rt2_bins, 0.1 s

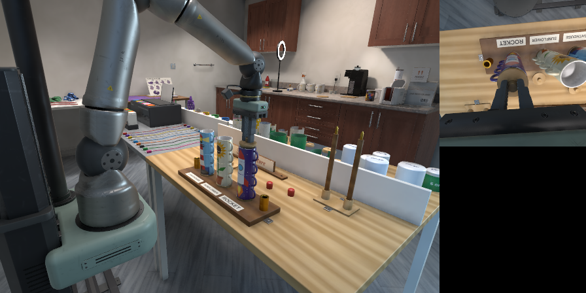R 461 -58 237, 0 0 -100, -1 100 0, 16. Base. Camera -58 -618 455, 56 77 -31, 81 -58 1

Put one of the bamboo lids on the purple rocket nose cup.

0 128 128 126 128 127 128 255 128 128 128
